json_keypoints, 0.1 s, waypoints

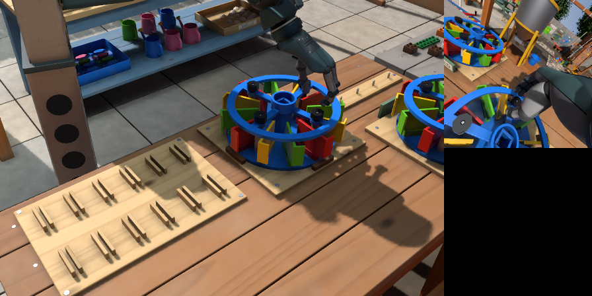R 421 -466 139, 16 4 -99, 40 -92 3, 39, tips 15 20 124, 21 73 125, 5 74 126. Base. Camera -47 -1188 680, 26 73 -64, 94 -33 0
{"arm": {"points": [401.6, -470.4, 257.5, 409.4, -438.7, 138.4, 432.9, -492.5, 140.1], "thumb": [14.7, 19.9, 124.1], "index": [20.8, 73.5, 125.3], "middle": [4.6, 73.7, 125.7]}, "base": [0.0, 0.0, 0.000]}

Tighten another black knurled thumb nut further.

{"arm": {"points": [435.5, -413.4, 259.6, 417.2, -397.5, 138.4, 456.7, -440.9, 141.0], "thumb": [14.9, 19.6, 124.1], "index": [20.8, 74.3, 125.3], "middle": [3.9, 73.7, 125.7]}, "base": [-0.1, 0.0, -0.001]}
